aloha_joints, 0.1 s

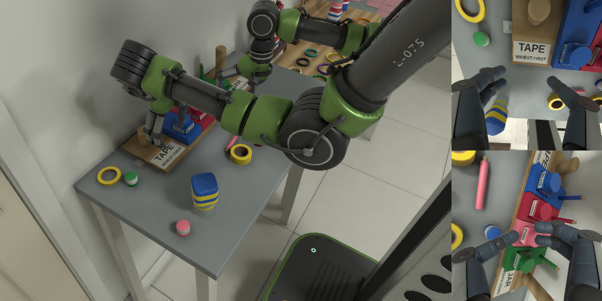R joints -22 5 92 4 -100 -10, 527 -10 99, 48 38 -79, 70 38 61, 22, tips 0 -20 130, 12 19 130, -12 19 131. L joints 6 14 83 40 -99 90, 556 203 113, 0 0 -100, 1 -100 0, 65, tips 0 42 145, 12 -41 146, -12 -40 146. Torso joints 803. Base. Camera 135 650 689, 35 -59 -72, -84 -53 3
[0.111, 0.253, 1.444, 0.703, -1.727, 1.569, 0.52, 0.000, 0.042, 0.145, 0.012, -0.041, 0.146, -0.012, -0.040, 0.146, -0.378, 0.089, 1.604, 0.071, -1.745, -0.173, 0.17, 0.000, -0.020, 0.130, 0.012, 0.019, 0.130, -0.012, 0.019, 0.131, 0.803, 0.000, 0.000, 0.000]

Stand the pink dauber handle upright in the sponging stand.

[0.110, 0.253, 1.443, 0.703, -1.727, 1.569, 0.52, 0.000, 0.042, 0.145, 0.012, -0.041, 0.146, -0.012, -0.041, 0.146, -0.421, 0.188, 1.449, 0.280, -1.875, 0.360, 0.17, 0.000, -0.020, 0.130, 0.012, 0.019, 0.130, -0.012, 0.019, 0.130, 0.803, 0.000, 0.000, 0.000]
